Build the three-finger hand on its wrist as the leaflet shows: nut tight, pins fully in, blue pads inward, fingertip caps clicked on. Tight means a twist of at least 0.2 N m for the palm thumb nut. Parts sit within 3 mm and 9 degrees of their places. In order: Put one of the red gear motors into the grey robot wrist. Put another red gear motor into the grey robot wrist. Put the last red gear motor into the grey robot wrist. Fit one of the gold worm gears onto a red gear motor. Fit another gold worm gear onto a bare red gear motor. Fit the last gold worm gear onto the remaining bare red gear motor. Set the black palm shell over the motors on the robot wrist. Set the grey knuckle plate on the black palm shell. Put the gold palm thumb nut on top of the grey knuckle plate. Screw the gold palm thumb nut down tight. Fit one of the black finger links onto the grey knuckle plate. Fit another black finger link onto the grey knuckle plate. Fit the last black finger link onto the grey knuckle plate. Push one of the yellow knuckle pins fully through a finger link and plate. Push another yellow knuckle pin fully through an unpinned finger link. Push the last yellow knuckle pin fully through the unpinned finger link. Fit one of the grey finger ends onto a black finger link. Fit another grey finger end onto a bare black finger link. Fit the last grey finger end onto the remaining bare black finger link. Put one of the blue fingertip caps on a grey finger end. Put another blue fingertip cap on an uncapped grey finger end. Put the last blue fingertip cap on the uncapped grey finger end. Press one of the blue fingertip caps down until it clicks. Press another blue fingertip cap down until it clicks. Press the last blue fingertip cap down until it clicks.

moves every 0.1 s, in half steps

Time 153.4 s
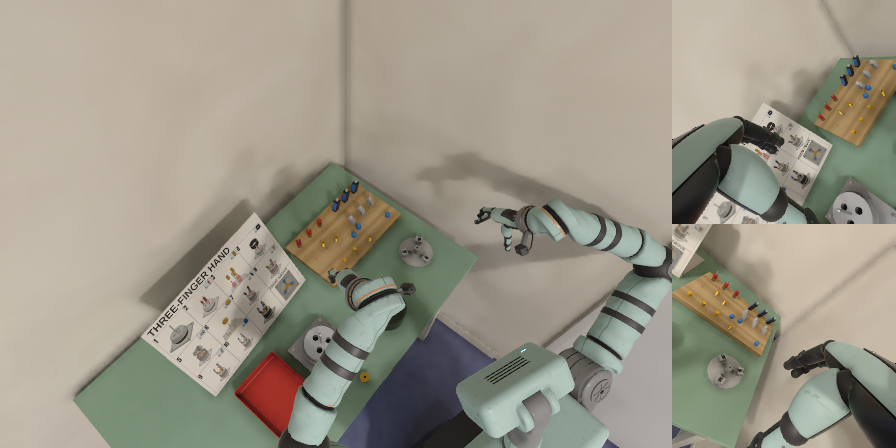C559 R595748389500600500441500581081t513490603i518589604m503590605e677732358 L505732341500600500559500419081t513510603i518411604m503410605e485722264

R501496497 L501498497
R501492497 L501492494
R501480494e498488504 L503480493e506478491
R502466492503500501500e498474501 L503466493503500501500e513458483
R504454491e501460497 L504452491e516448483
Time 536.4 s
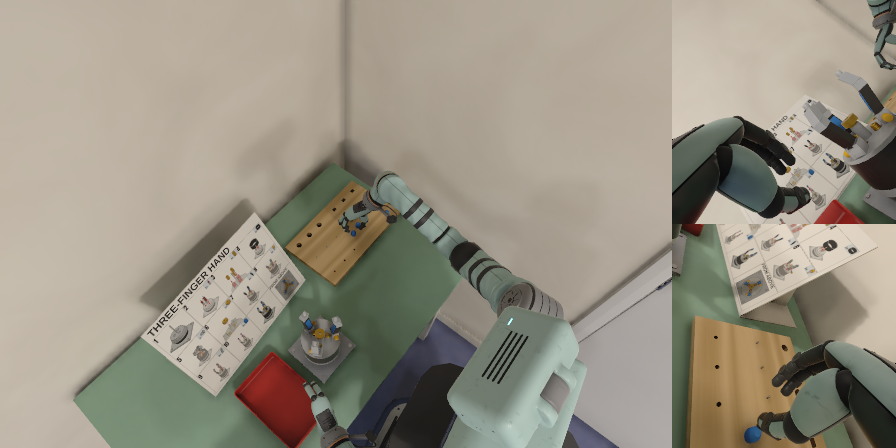C559 R511803429500600497400500491027t513519604i520559605m505560605e586776386 L484790302464572560538570439024t513479604i518442605m504442605e471757199

R519540568506496501500
R515534550
R509528530
R503522512
R501514502
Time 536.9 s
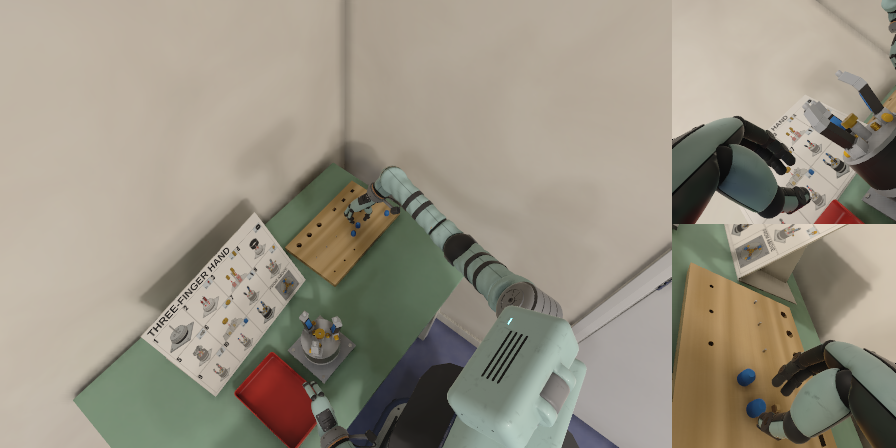C559 R514813441499600499401499489027t513519604i520559605m505560605e581771389 L484790302464572560538570439024t513479604i518442605m504442605e471757199

R501508497
R501502497
hold
hold
hold
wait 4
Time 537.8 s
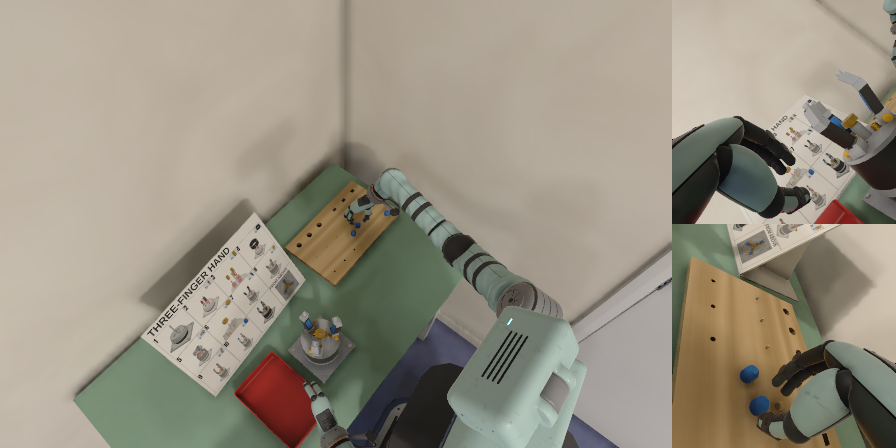C559 R514815442499600500401499489027t513519604i520559605m505560605e581771389 L484790302464572560538570439024t513479604i518442605m504442605e471757199

R500504496
R501510494
R502514496500498500500
R501514497t500502500i500498500m500498500
R501512497t500503500i500499500m500499500
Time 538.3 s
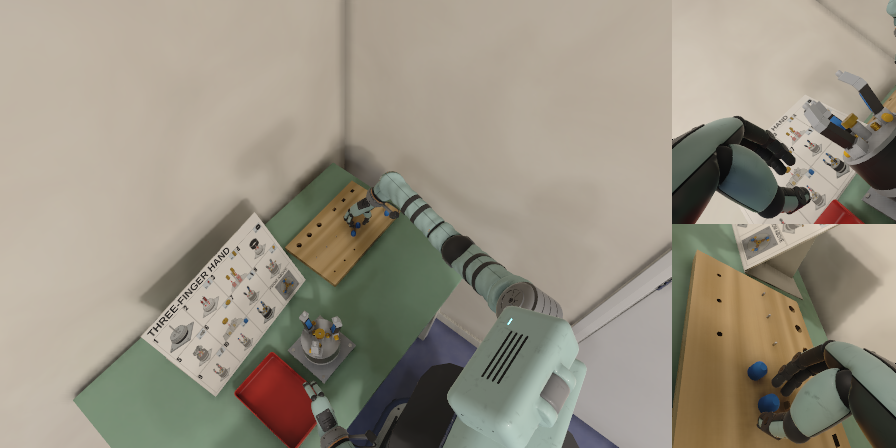C559 R514819441499600499401499488026t513520604i520558605m505559605e580771388 L484790302464572560538570439024t513479604i518442605m504442605e471757199

R502508499t500507499i500497500m500497500
R502504499t500501500i500499500m500500501
Rt500504499i500497499m500498499
Rt500498500i500501500m500499500
Rt500500501i500498500m500497500
Rt500502501i500497501m500496501
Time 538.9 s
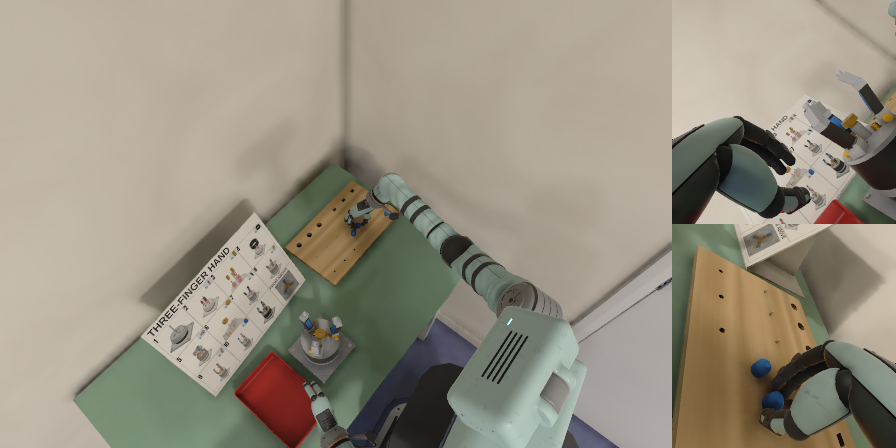C559 R514820441500600499401499488019t513523604i520556605m505555605e579772388 L484790302464572560538570439024t513479604i518442605m504442605e471757199

Rm500495500
Rt500505500i500495500m500495500
Rt500505500i500494500m500495500
Rt500501500i500494500m500499500
Rt500503499i500499499m500498499
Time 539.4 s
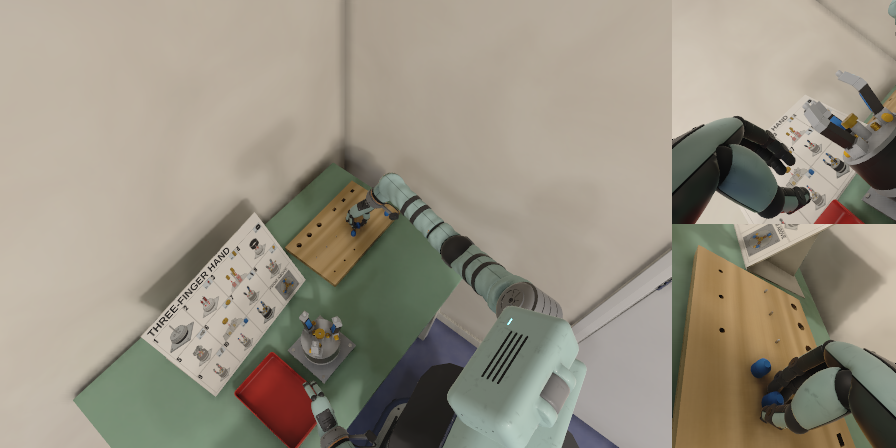C559 R514820441500600499401499488012t513526605i520550606m505551606e579772388 L484790302464572560538570439024t513479604i518442605m504442605e471757199

Rt501508497i499498498m500497498
Rt501513496i499496498m500495498
Rt501510497i499496499m500496498
Rt500508498
hold
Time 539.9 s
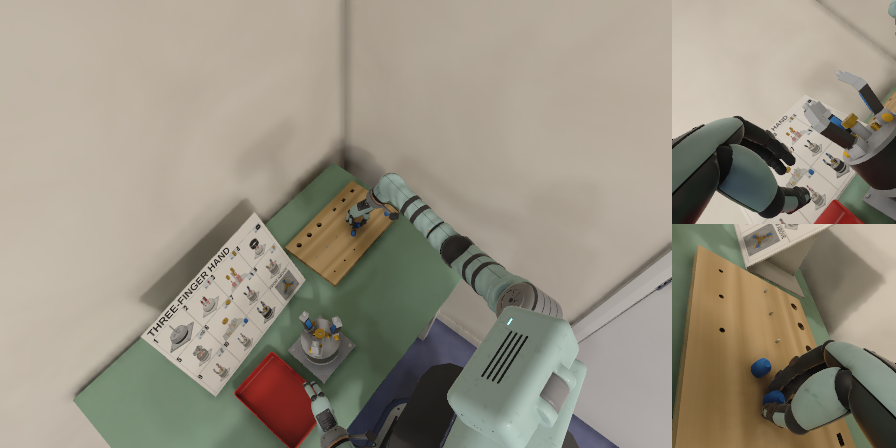C559 R514820441500600499401500488009t513529604i520550605m506550605e579772388 L484790302464572560538570439024t513479604i518442605m504442605e471757199

hold
R501494497t501509497
R501488497i499495498m499496498
R503484498
R502478496
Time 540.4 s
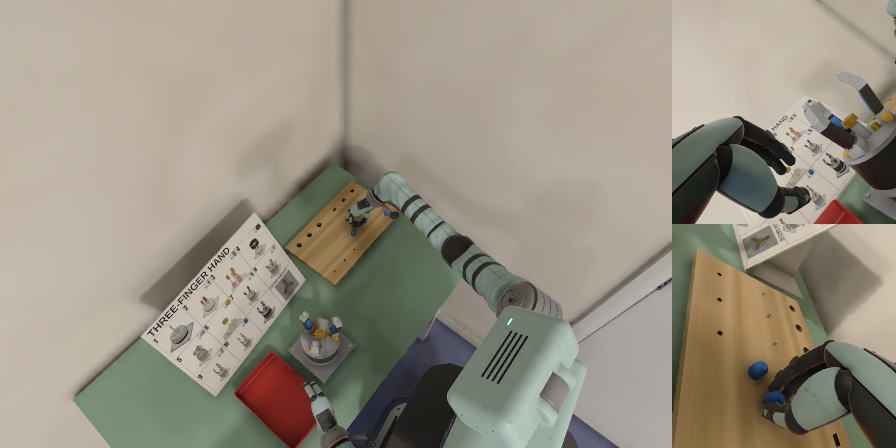C559 R514818441500600500401500488008t513529604i520550605m505550605e580772388 L484790302464572560538570439024t513479604i518442605m504442605e471757199

R495468484t501509497
R488460470500498500500
R481452451500494500500t501510497m500495499e503516486
R476448435499490498500i499494498m500495498e500518486
R471446424497488499500e498514489
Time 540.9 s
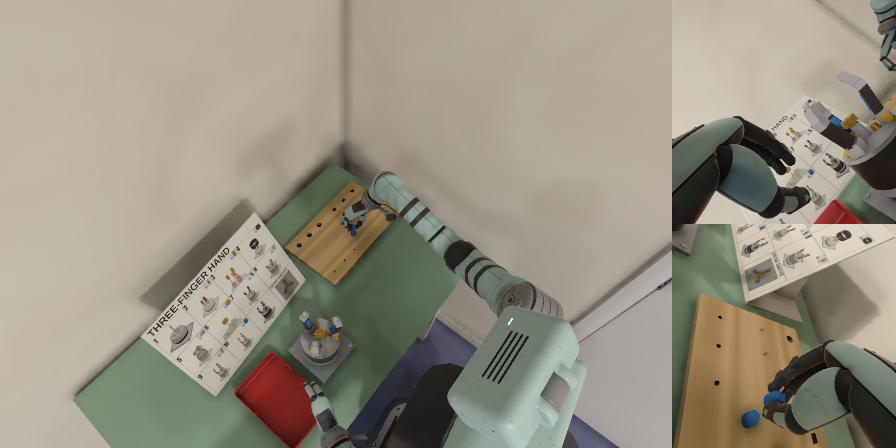C559 R509807429501600500401501483008t513529604i520550605m505549605e582775386 L484790302464572560538570439024t513479604i518442605m504442605e471757199

R468446414497486499500e494510490
R466444411497484499500
R464446412496484500500
R464448412496482500500
R465448409496482498500
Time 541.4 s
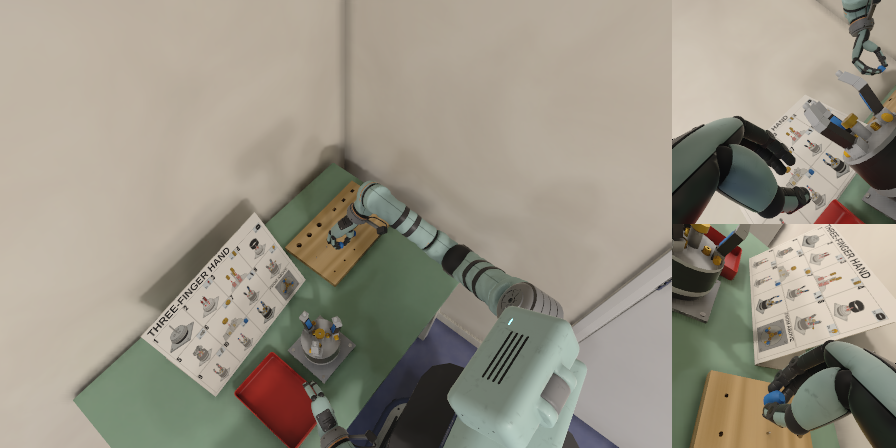C559 R499793405501600499405501469007t513529604i520550605m505549605e580777384 L484790302464572560538570439024t513479604i518442605m504442605e471757199

R465450409496484498500e466492495
R465450409496482500500e461490494
R465452409496482500500e459486495
R465454409496484498500e455482495
R464454407496484498500e451480493
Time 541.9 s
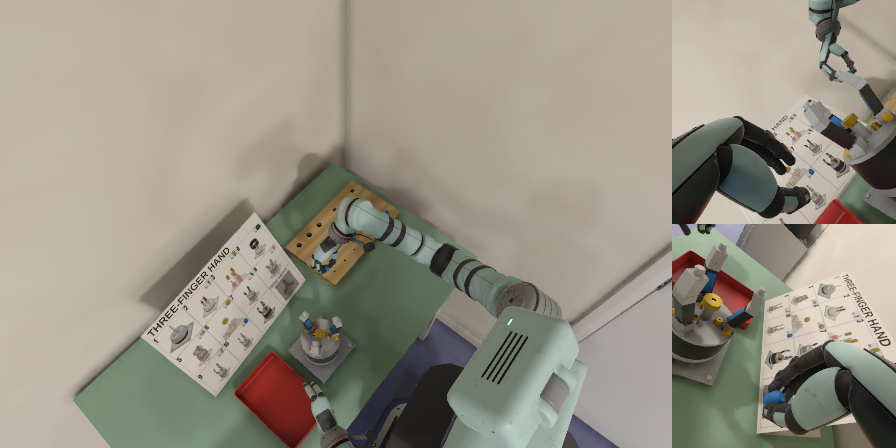C559 R489780380504600497411502454007t513529604i520550605m505549605e570773383 L484790302464572560538570439024t513479604i518442605m504442605e471757199

R464454407497484499500e448478488
R464458407497484499500e447478483
R465460409497486499500e445478480
R468466414497490499500e450482477
R474476424498492501500e456486475
